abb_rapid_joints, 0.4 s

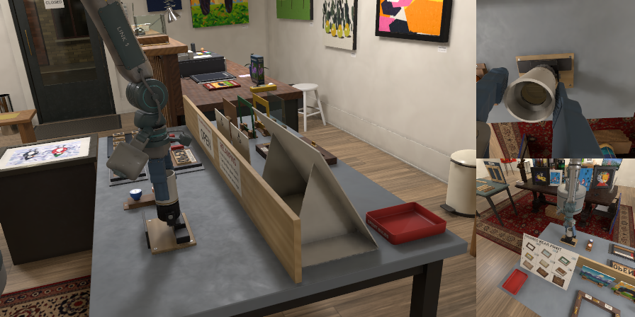R joints -1 52 110 0 18 -142, 532 5 127, 1 0 -100, -60 -80 0, 76. Torso joints 389. Base. Camera 202 -875 559, 50 79 -36, 83 -55 -7
MoveAbsJ [-0.6,51.6,110.4,-0.2,17.6,-142.2], vmax, fine, tool0;
g_MoveTo 75.9;
Set_torso [388.9];
Set_base [0.0,0.0,0.0];

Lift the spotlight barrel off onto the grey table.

MoveAbsJ [-3.0,51.0,112.6,-0.2,16.1,-96.1], vmax, fine, tool0;
